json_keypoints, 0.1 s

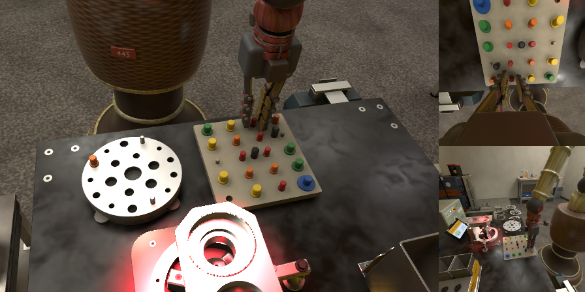R 402 323 40, 0 0 -100, 35 -94 0, 19. Base. Camera 920 265 547, -65 0 -76, -10 99 8
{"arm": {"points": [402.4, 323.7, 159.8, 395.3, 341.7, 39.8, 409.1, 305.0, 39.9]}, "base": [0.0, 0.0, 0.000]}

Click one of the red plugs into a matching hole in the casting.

{"arm": {"points": [402.5, 323.8, 160.0, 398.8, 332.8, 40.0, 405.8, 314.1, 40.0]}}
